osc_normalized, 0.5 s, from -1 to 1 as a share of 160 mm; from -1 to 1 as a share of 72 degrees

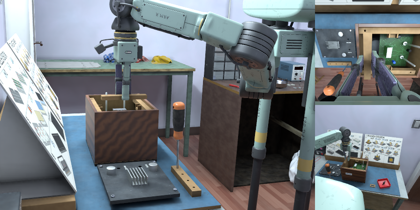R 683 65 215, 0 1 -100, 4 -100 -1, 19. Base. Camera 868 1120 441, -25 -94 -24, -97 25 4

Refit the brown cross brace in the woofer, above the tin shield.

[-0.007, -0.457, -0.140, 0.000, 0.000, 0.000, 0.99, 0.000, 0.000, 0.000]
